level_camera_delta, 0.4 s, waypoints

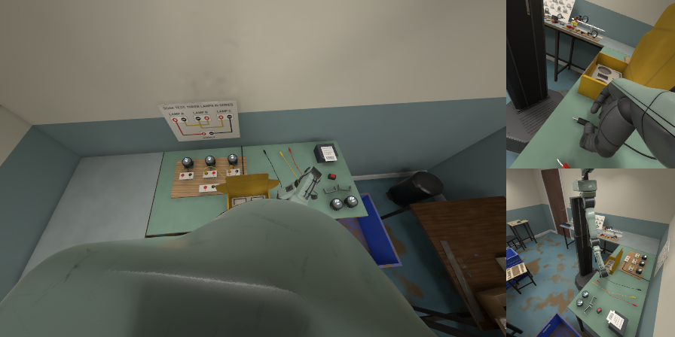R 185 968 306, 2 95 -30, -100 0 -8, 12, tips 22 34 129, 23 78 130, 8 52 89, -13 48 80. Base. Camera 994, 0 86 50, 100 0 0

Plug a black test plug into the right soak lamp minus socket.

R498525496501512500501t500500500i500500500m500500500r500500500 B500500501
